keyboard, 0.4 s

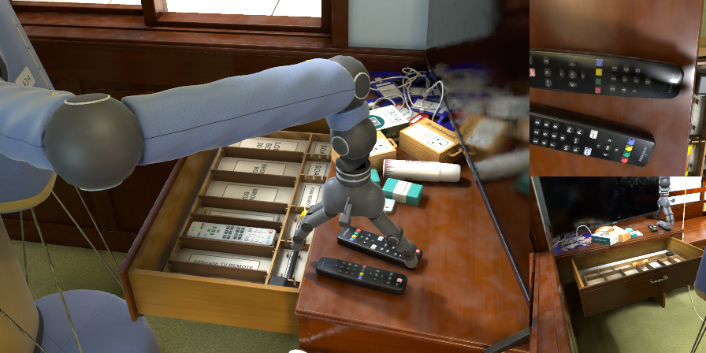R 108 916 954, 1 100 1, -94 1 35, 152, tips 0 -109 165, 15 107 167, -15 107 167. Base. Camera 1823, -4 61 79, 100 7 0

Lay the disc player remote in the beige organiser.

> d10 f2 s11 e1 j1
